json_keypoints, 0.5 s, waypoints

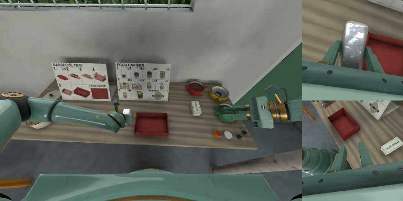R 346 -326 310, 35 68 -64, 89 -45 1, 28. L 425 155 136, 57 2 -82, 1 -100 -1, 54. Base. Head 0 52. Camera 118 0 682, 62 0 -78, 0 -100 0
{"right": {"points": [304.5, -408.1, 386.7, 324.5, -315.2, 309.6, 367.5, -336.7, 309.9]}, "left": {"points": [356.0, 153.3, 233.8, 425.3, 118.0, 135.2, 424.5, 192.2, 136.1]}, "base": [0.0, 0.0, 0.000], "head": [0.001, 0.899]}

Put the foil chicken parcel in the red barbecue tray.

{"right": {"points": [304.5, -408.4, 386.5, 324.5, -315.4, 309.5, 367.5, -336.8, 309.8]}, "left": {"points": [358.6, 48.5, 229.3, 427.3, 12.9, 130.7, 427.8, 85.4, 131.5]}}
